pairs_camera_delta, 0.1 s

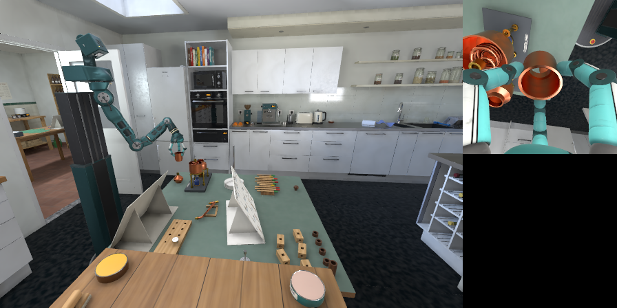R -396 -2 1477, 0 95 30, -92 -12 37, 51, tips 0 -33 151, 30 17 152, -29 17 152. Base. Camera 744, -1 -95 -31

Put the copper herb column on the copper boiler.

position x=+32 y=-17 z=+45 rotation rx=+0.4 ry=-9.9 rz=-3.7 grip=-15 thumb thumb_x=+0 thumb_y=+25 thumb_z=-10 index index_x=-32 index_y=-19 index_z=-17 middle middle_x=+32 middle_y=-17 middle_z=-17 | base forward=+0 left=+0 turn_left=+0.0
